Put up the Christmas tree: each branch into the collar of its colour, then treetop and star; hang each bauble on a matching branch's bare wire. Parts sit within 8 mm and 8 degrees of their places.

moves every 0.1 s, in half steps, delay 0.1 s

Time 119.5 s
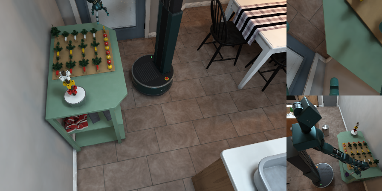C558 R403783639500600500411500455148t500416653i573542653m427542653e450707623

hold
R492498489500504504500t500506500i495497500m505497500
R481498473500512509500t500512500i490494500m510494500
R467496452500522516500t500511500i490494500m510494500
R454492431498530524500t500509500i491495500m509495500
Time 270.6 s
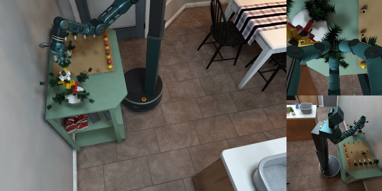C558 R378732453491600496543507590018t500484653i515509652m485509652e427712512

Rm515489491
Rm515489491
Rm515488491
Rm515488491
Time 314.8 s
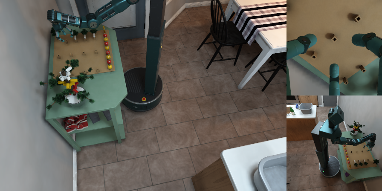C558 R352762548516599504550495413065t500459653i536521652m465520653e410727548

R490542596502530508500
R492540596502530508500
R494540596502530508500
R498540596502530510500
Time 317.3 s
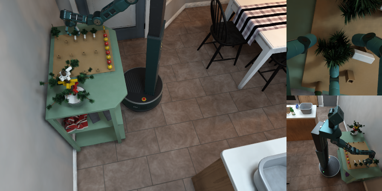C558 R349795597500600501500501400065t500459653i536521652m465520653e415741576

Rt500506500i496498500m505497500
hold
Rt500506500i496498500m505497500
Rt500501500i496498500m505497500
Rt500504499i496498499m505497498
Rt500509497i490494497m511494496
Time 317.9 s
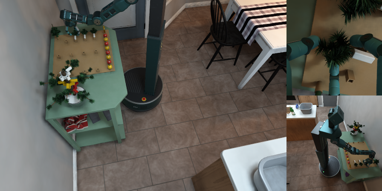C558 R349795597500600501500501400056t500464653i532519653m469518653e415741576

Rt500514495i484491494m517490493
Rt500515495i483490494m517490493
R502496498502500500500
R502492498506500502500
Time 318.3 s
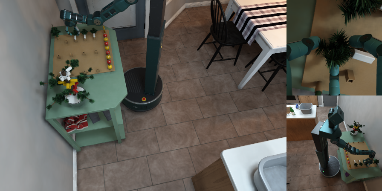C558 R349795597500600501500501400053t500466652i531518652m470517652e415741576

R500492496508500502500
R500490498508502502500
R500486498
R500484500502500500500
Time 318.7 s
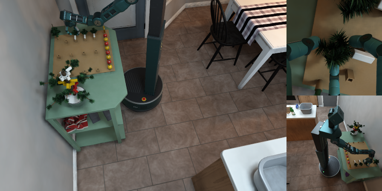C558 R350793597499600506500506400053t500466652i531518652m470517652e416742574

R500488500
R500494500
hold
hold
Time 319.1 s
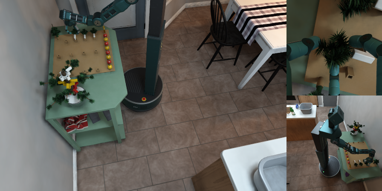C558 R350790597499600507500507400053t500466652i531518652m470517652e416742574

R500490500
R500478500
R500468500498500502500
R500466500
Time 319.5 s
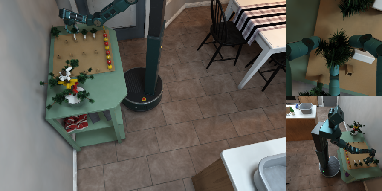C558 R350787597499600507500507400053t500466652i531518652m470517652e415742574

R500480500500500500500
hold
R500500498
hold
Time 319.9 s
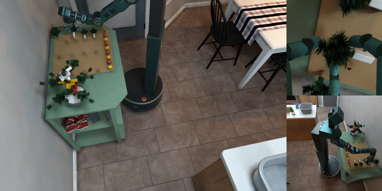C558 R350784596498600507500507400053t500466652i531518652m470517652e415741574

R500498500
R500492500e500492500
R500478500e500478500
R500464500e500464500
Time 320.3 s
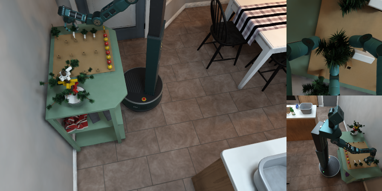C558 R349782596498600507500507400053t500466652i531518652m470517652e415740574

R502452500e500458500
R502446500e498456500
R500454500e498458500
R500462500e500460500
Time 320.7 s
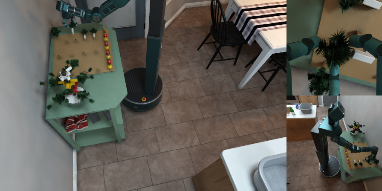C558 R350771596498600507500507400053t500466652i531518652m470517652e415732574

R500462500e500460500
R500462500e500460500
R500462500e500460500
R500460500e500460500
